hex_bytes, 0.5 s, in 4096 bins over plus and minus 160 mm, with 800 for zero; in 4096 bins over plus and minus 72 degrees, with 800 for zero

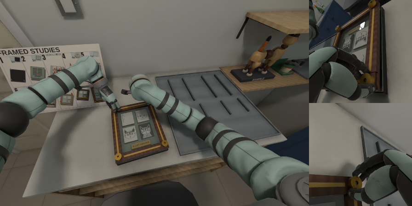R -14 457 399, 0 100 0, 38 0 92, 20, tips 10 23 104, 21 55 106, 5 57 105. L -186 456 348, 0 100 0, -80 0 60, 20, tips 15 -22 105, 21 -54 106, 5 -55 105. Base. Head -12 42. Camera 512, 2 76 64, 100 -3 0

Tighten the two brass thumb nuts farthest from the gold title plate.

7FA7F978A8047F21F59878117AF8007FD8598027FF84780280A7F77937E98021F899F7E68488027F57A48028007B0802800800800800800
